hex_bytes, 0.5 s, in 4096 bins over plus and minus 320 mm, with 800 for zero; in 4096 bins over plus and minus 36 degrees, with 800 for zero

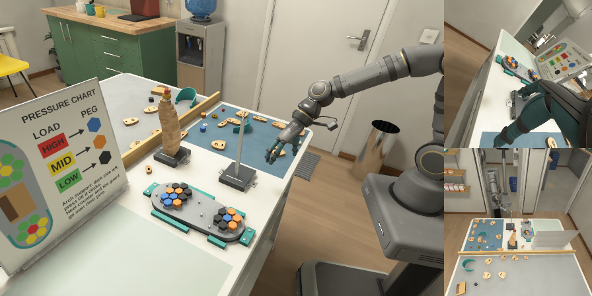R 221 494 666, -2 100 -2, -87 -2 -50, 81, tips 13 -10 103, 18 89 104, 3 90 105. Base. Camera 596, 4 58 82, 100 -7 0

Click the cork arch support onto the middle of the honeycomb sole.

8008008008008008000008008008008008008008008008007623F89A7
